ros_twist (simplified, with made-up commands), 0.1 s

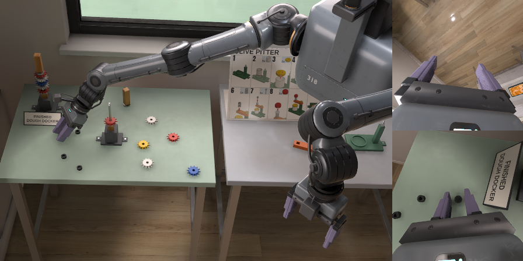R 608 -711 18, 60 -21 -77, -33 -94 0, 33. L 593 245 461, 0 0 -100, 0 100 0, 94. Base. Camera 1263 458 1390, -54 -44 -72, -69 72 7

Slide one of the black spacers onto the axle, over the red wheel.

right_twist: {linear: {x: 0.000, y: 0.000, z: 0.000}, angular: {x: 0.00, y: 0.00, z: 0.00}}
right_gripper: {position: 0.014}
left_twist: {linear: {x: 0.000, y: 0.000, z: 0.000}, angular: {x: 0.00, y: 0.00, z: 0.00}}
left_gripper: {position: 0.094}
cmd_vel: {linear: {x: 0.000, y: 0.000}, angular: {z: 0.00}}
